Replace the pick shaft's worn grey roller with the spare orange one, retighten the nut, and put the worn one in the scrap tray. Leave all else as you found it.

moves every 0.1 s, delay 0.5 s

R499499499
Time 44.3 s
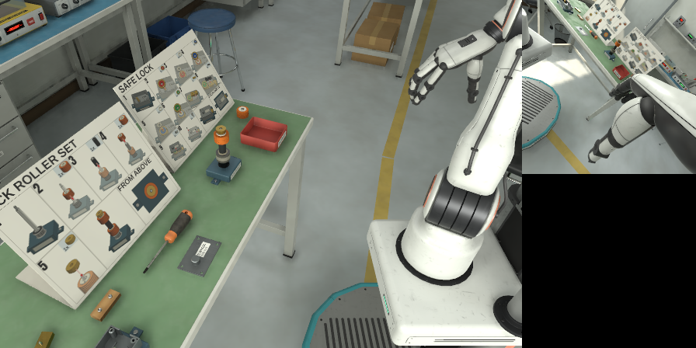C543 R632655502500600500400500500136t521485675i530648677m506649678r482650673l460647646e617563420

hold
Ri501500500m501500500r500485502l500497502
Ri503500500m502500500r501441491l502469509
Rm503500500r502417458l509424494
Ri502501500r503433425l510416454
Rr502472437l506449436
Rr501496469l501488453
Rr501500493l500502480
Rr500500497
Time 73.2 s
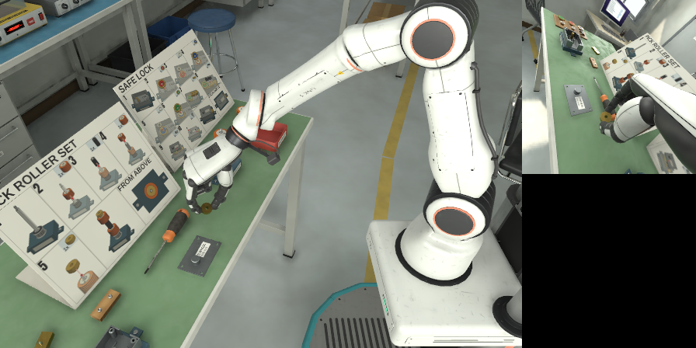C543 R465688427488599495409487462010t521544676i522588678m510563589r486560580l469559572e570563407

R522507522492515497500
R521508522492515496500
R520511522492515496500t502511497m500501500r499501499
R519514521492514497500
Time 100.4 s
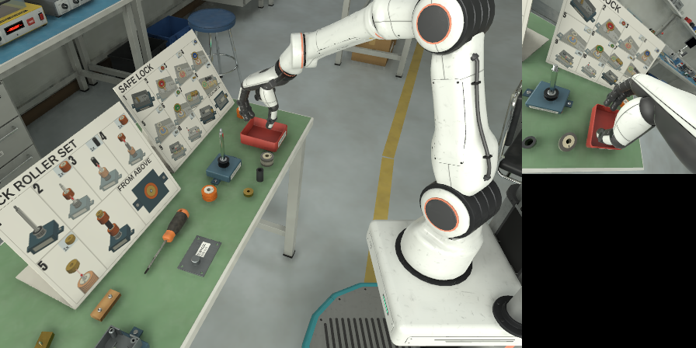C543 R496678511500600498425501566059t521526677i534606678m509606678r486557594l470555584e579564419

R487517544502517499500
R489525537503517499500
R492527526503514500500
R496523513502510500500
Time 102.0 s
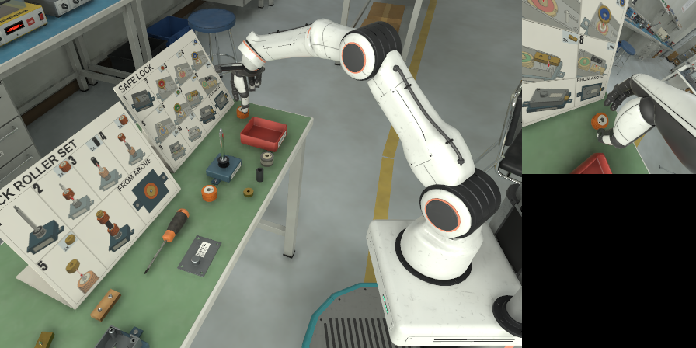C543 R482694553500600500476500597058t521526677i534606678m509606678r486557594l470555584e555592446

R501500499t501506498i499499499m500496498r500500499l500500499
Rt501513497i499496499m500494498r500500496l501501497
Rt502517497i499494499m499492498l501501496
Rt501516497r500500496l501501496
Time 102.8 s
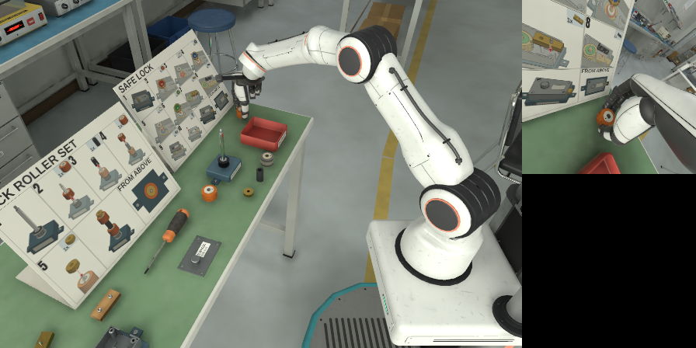C543 R482700553500600500476500597036t521536676i533594678m509594678r486557592l470556583e554595447

R499460492500486500500
R499456486500483500500r499501496l500501497
R498455482499482500500
R497458476499481500500
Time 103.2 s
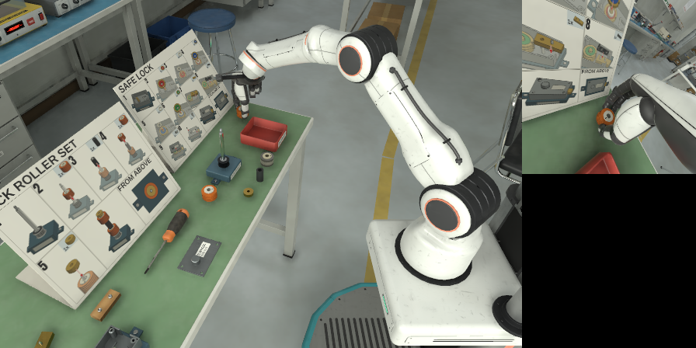C543 R482699553500600500474501597035t521537676i533594678m509594678r486557586l470557578e554594447

R497461473499481501500r500502498l500500499
R496464470499482501500
R495465467498482501500
R494469464498481500500
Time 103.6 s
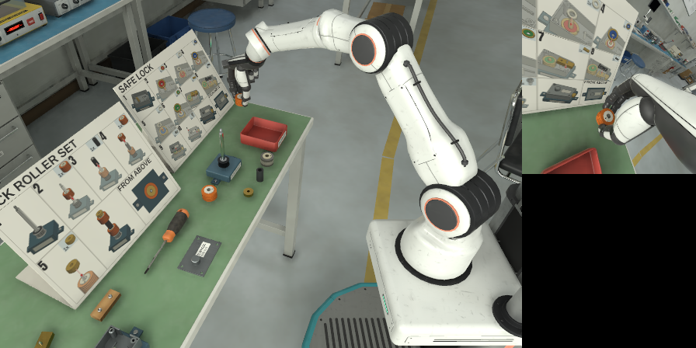C543 R482685550500600501458499591035t521537676i533594678m509593678r486558583l470559575e559587443

R495471463498481500500
R494473461498481500500
R494475459498482500500t499514497r499501499
R493479458498482500500
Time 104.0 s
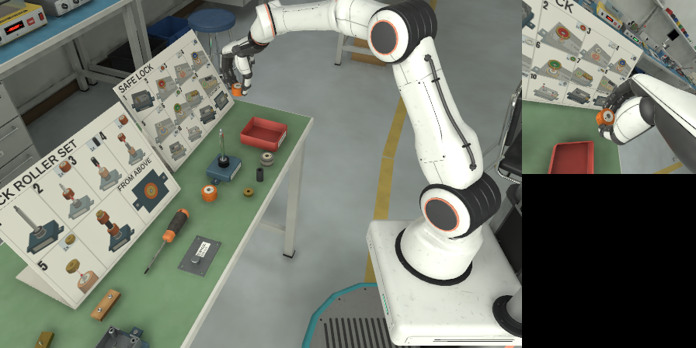C543 R480666537500600502431499573035t521537676i533594678m509593678r486560580l469559573e565577436

R493481456498481500500
R493485455498481500500
R492488454498481500500
R492494453498481500500
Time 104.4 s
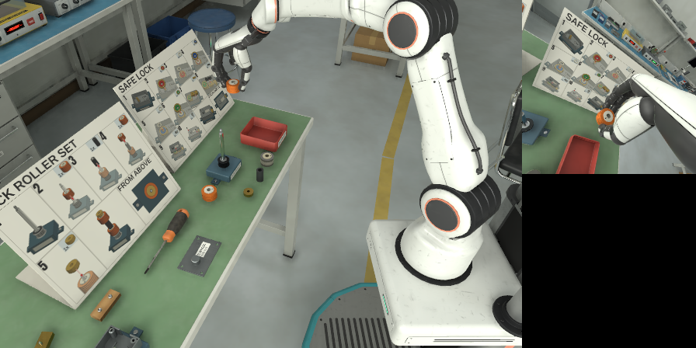C543 R477654521500600501414500551035t521537676i533594678m509593678r486560580l469559572e570571428

R493501453498482500500
R493511458498482500500
R494523465498482500500
R497528477498485500500
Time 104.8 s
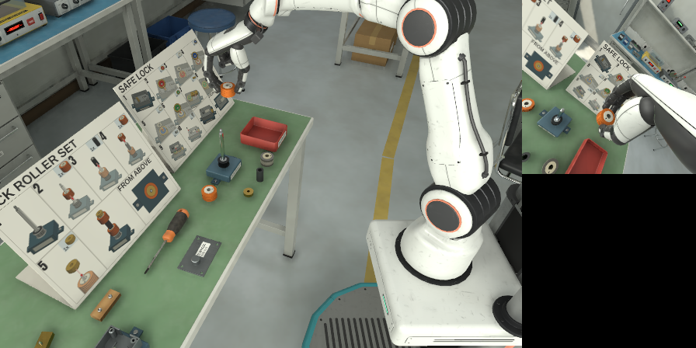C543 R474647502500600502403500525035t520537677i533593678m509594678r485561579l469559572e573566421

R499525488498489500500
R500516496499494500500
hold
hold
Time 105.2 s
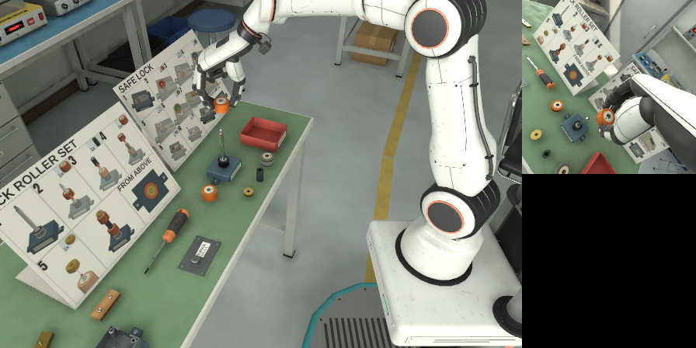C543 R471649484500600502400500497035t520537677i533593678m509594678r485561579l469559572e575564416

R502499499499500500500
hold
hold
R500500499t501515497m500492498r500501500
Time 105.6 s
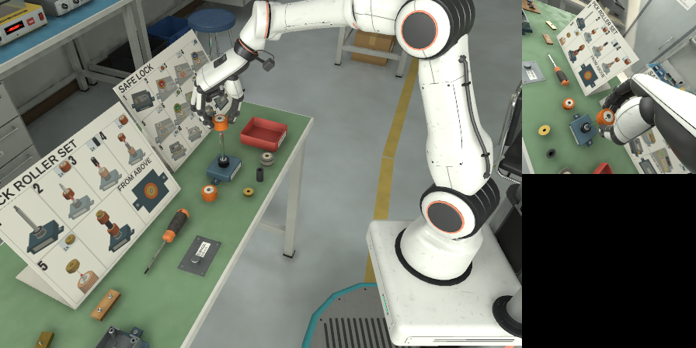C543 R471658479500600501401500484035t520537677i533593678m509594678r485561579l469559572e572566418

R500501499
R501505499
R501509499
R501510499
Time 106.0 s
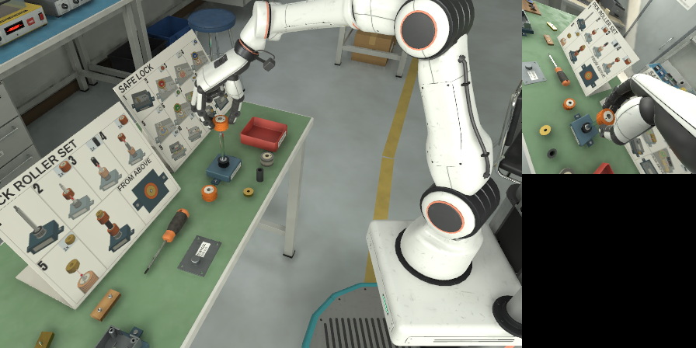C543 R471659479500600500401500483035t520537677i533593678m509594678r485561579l469559572e572566419

R501511499
R501515499
R501520499
R501528499
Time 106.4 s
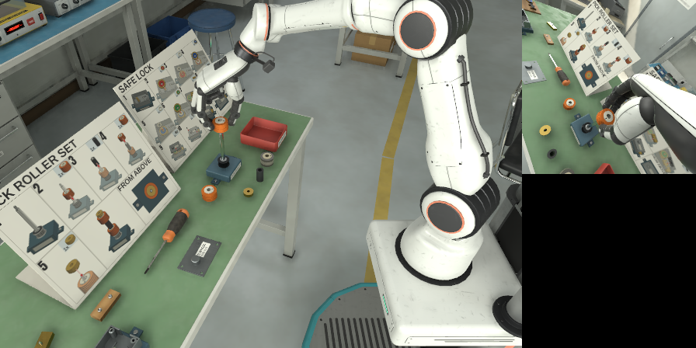C543 R471661479500600500401500483035t520537677i533594678m509594678r485561579l469559572e571566419

R501535499
R501537499
R501534499
R501526499
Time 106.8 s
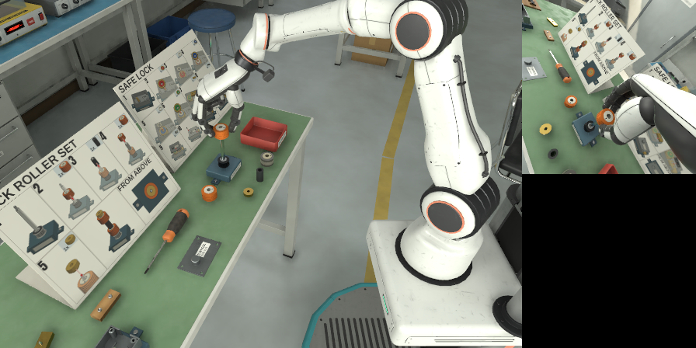C543 R471666479500600500401500483035t520537677i533594678m509594678r485561579l469559572e570567420

R501516499t501511498i500495499m500494498
Rt500504499i500498499m500498499
Rt500499500i500501500m500501500
Rt500499500i500502500m500501500
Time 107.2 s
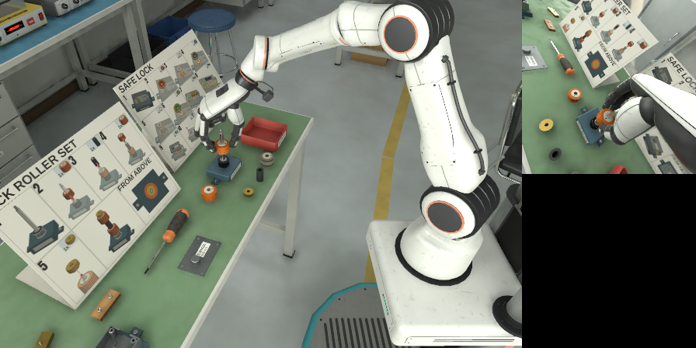C543 R471682479500600500401500483035t520537677i533594678m509594678r485561579l469559572e567570424

Rt500498500i500502500m500502500
Rt500498500i500502500m500502500
Rt501495500i500505500m500507500r500499502l500499502
Rt501492500i500510500m500510500r500500505l500500504
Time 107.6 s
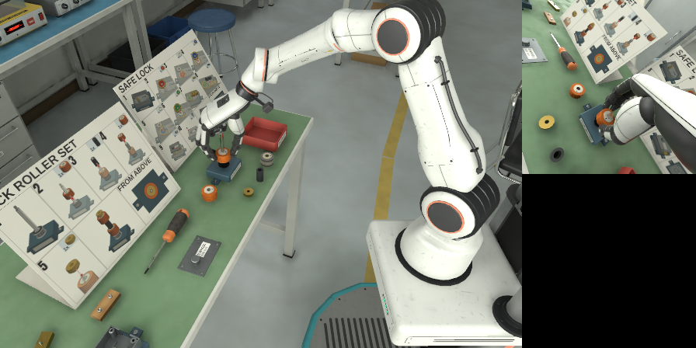C543 R471688479500600500401500483036t520536677i534594678m509594678r485561579l469559572e564572426

Rr500497508l501498504
Rr500499505l502496505
Rr500496506l501497505
R501498499t501500500r500498505l501500503
R501490499500502500500r500498504l501500503
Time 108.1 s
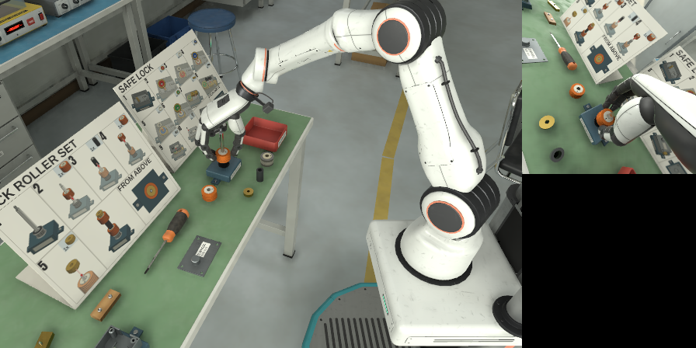C543 R471688479500600500401500483044t520533677i534598678m509598678r485561580l468559573e565572426

R501480497500504500500m500500499r500500503l501500503
R501469491501507500500r500501502
R502462484501510500500t500503500i500498500m500496500l500500502
R505461474500511500500t500505500i500492500m500492500
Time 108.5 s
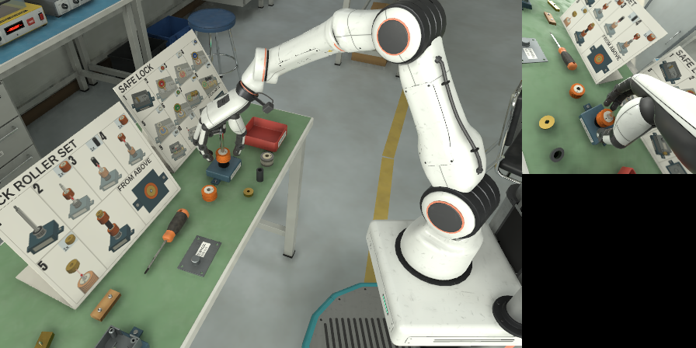C543 R471688479500600500401500483058t521527677i534606678m509606678r486559587l469555579e565572426

R508467468500511500500t500505500i500490500m500495500
R514479466500510500500t500505500i500496500m500495500
R522492468500509500500t500504500i500497500m500496500
R529506479500509499500t500504500m500497500
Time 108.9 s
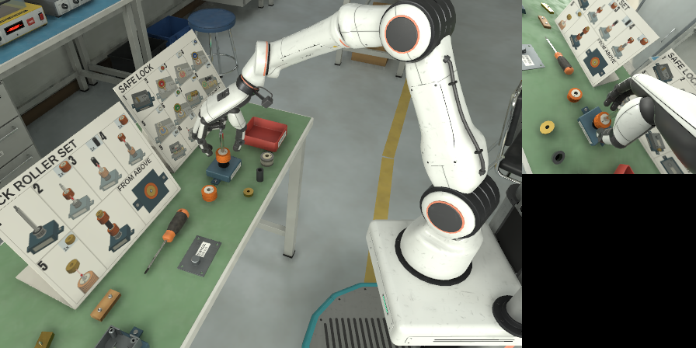C543 R471681478500600500401500490058t521527677i534606678m509606678r486557593l470555583e568568421

R534517492500510499500i500499500
R535525505499510499500t500507498i499496499m500497499r500500498l501501498
R534530514499511500500t500502500i500499500m500499500r500499500l501500500
R528531518500510500500t499500500i500501500m500501500r500500501
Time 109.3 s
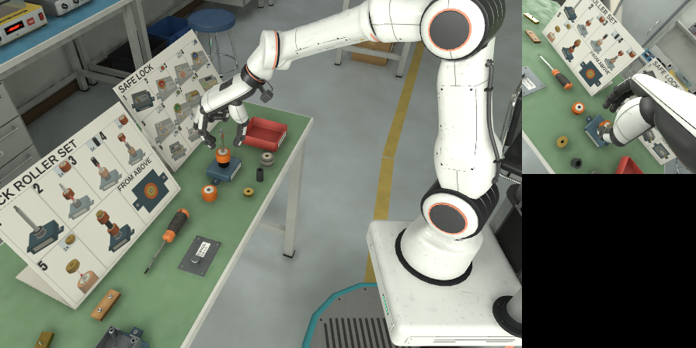C543 R475667465499600500400499507045t522532677i534597678m509599678r486557594l470555584e580560407

R524532517500510499500i500502501r500500501
R515526512500508499500t500499500l500500501
R507518506501504499500
R502510502501502499500
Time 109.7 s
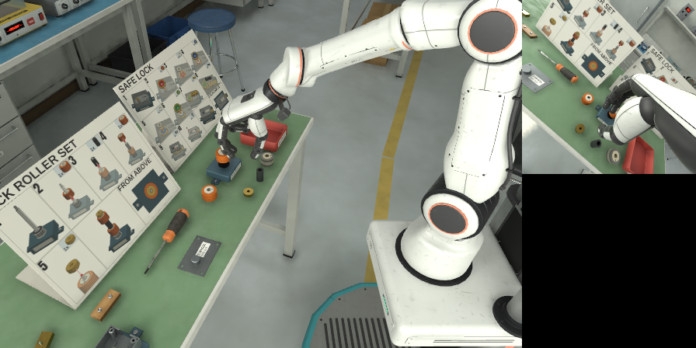C543 R489673461499600500402499522037t522537676i534595678m509596678r486557593l470555584e589557399

hold
hold
hold
R500508500
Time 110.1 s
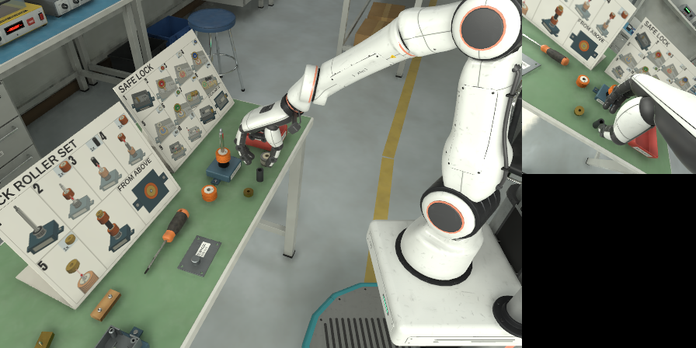C543 R498685467499600499406499535038t521537676i533596678m509596678r486557594l470555584e587558403

R500516500t500502500i500497500m500498500
R500520500t500508500i500491500m500492500
R500516500t500511500i500487500m500489500
R500510500t500511500i500487499m500488500
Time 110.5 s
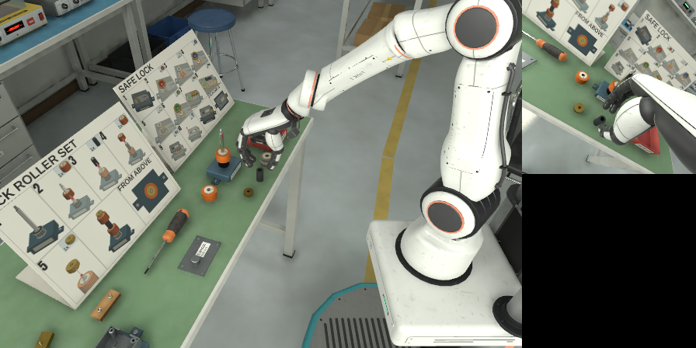C543 R499689469500600500407500538038t521537676i533596678m509597678r486557594l470555585e586558404

R500503499t500510500i500493499m500490500
Rt500498500i500499500m500495500
Rt500503499i500498500m500499499r500500499l500500499
Rt501508497i499496499m499498498r500500496l501501497
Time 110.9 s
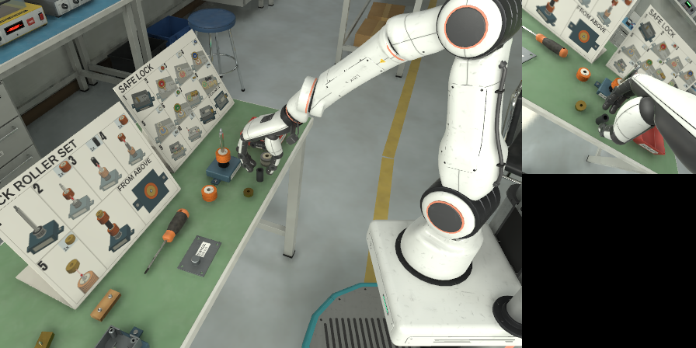C543 R499694469500600500407500538032t521540676i533592678m509594678r486557594l470555585e583559407

Rt501508498i499497499m500499499l501501496
R501498500t501508497i499496498m500497498r500500496l501501496
R500490500500501500500t501507498r500500496l501501496
R499481500500502500500t501509498i499494498m500495498r500500496
